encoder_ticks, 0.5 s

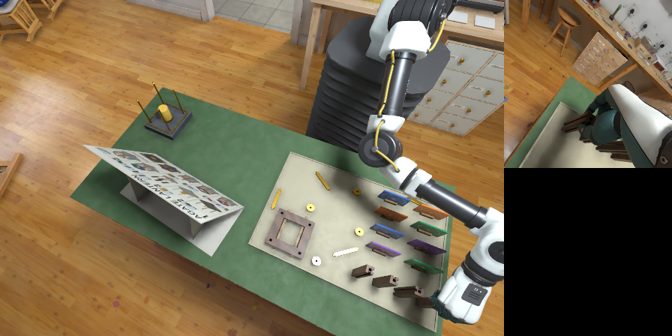R joints 22 47 76 11 -85 65, 441 -650 113, 0 0 -100, 22 -98 0, 5, tips 15 33 124, 15 61 125, 6 44 72, -10 40 63, -21 39 57. Torso joints 352. Base. Camera 86 -914 823, -31 35 -88, 79 61 -4
2300,2585,2918,2168,1076,2790,5,15,33,124,15,61,125,6,44,72,-10,40,63,-21,39,57,352,0,0,2048

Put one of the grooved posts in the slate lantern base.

2374,2635,2978,2206,956,2750,0,17,50,118,18,44,119,6,44,66,-10,40,58,-21,40,53,352,0,0,2048
